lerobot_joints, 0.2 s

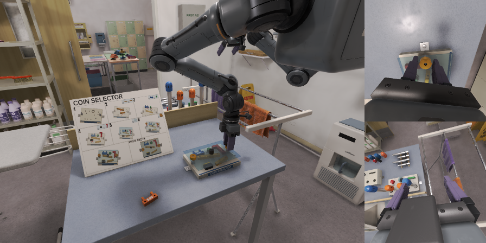R joints 36 5 -31 109 0 -99 32, 608 -71 419, 70 0 -72, 0 -100 0, 94. L joints 67 33 -122 121 -59 -39 -112, 222 155 63, 0 0 -100, -97 26 0, 37. Torso joints 675. Base. Camera -359 627 547, 83 -35 -45, -39 -92 -2
{"right_j1.pos": 35.5, "right_j2.pos": 5.3, "right_j3.pos": -31.4, "right_j4.pos": 108.8, "right_j5.pos": 0.2, "right_j6.pos": -98.7, "right_j7.pos": 31.6, "right_grip.pos": 100, "left_j1.pos": 66.6, "left_j2.pos": 33.5, "left_j3.pos": -121.6, "left_j4.pos": 121.4, "left_j5.pos": -59.2, "left_j6.pos": -38.9, "left_j7.pos": -112.3, "left_grip.pos": 39, "t1.pos": 675.5, "forward.pos": 0.0, "left.pos": 0.0, "turn_left.pos": 0.0}

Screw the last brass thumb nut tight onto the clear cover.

{"right_j1.pos": 35.6, "right_j2.pos": 5.3, "right_j3.pos": -31.4, "right_j4.pos": 108.8, "right_j5.pos": 0.2, "right_j6.pos": -98.7, "right_j7.pos": 31.7, "right_grip.pos": 100, "left_j1.pos": 63.2, "left_j2.pos": 34.8, "left_j3.pos": -117.5, "left_j4.pos": 121.1, "left_j5.pos": -62.4, "left_j6.pos": -40.5, "left_j7.pos": -87.0, "left_grip.pos": 39, "t1.pos": 675.5, "forward.pos": 0.1, "left.pos": 0.0, "turn_left.pos": 0.0}
